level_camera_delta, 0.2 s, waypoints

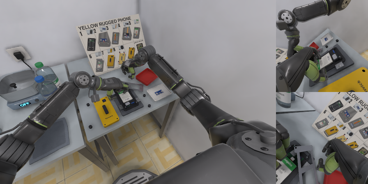R -63 490 549, -11 99 -5, -69 -4 72, 13, tips 17 27 106, 17 67 108, 7 44 74, -10 40 65, -22 40 59. L -93 494 402, 19 98 10, -85 21 -48, 21, tips 17 -22 107, 17 -72 108, 7 -44 74, -10 -40 66, -21 -39 59. Base. Head -23 49. Camera 537, 0 76 65, 100 0 0

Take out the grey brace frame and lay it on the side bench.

R505500491499484505501t500499501i500500500m500500500r500500501l501499501 L500500500500500500501t500500500m500500500r500500500l500500499 B500500500
